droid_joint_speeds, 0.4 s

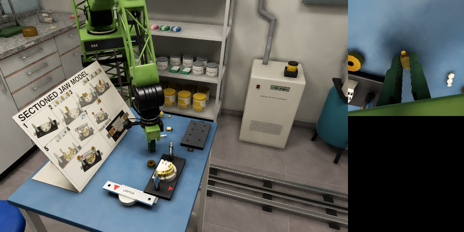R joints -4 60 96 0 24 96, 906 52 860, 0 0 -100, -100 4 0, 14. Torso joints 816. Base. Camera 1601 -105 1513, -77 28 -57, 34 94 -1

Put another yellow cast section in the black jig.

[0.00, 0.00, 0.00, 0.00, 0.01, 0.00, 0.73, 0.000, 0.000, 0.000, 0.000]
